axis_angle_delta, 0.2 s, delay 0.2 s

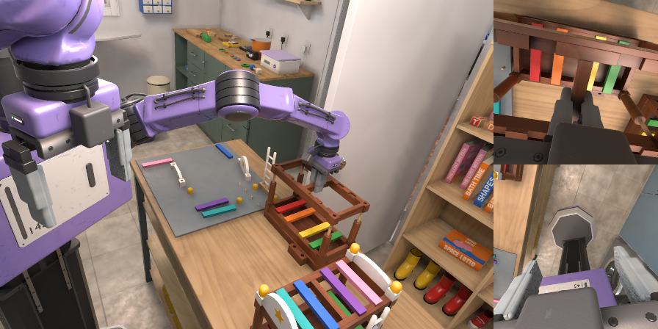R 348 -90 544, 0 0 -100, 0 -100 0, 94. L 482 565 215, 0 0 -100, 88 -48 0, 13. Base. Camera 644 -273 793, -37 76 -54, 87 49 10

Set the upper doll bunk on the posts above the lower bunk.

right position: 0.0 0.0 0.0
left position: 0.0 0.0 -4.0; rotation: 0.71 -0.23 0.66 0.1; gripper: 0.7
base: 0.0 0.0 0.0
